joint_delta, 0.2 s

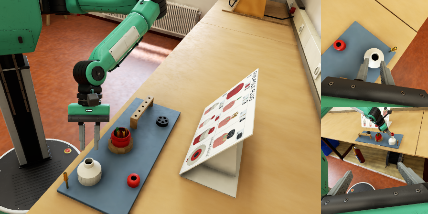R joints 17 71 17 140 -60 70 -12, 371 -233 366, 27 80 -54, 94 -34 -4, 110. L joints 104 41 -119 105 -110 47 52, 669 172 125, 47 -19 -86, -37 -93 0, 27. Torso joints 772. Camera 1153 49 652, -65 47 -60, 50 86 13

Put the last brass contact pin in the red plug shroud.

R500500501500500500500500 L490456511461542472419500
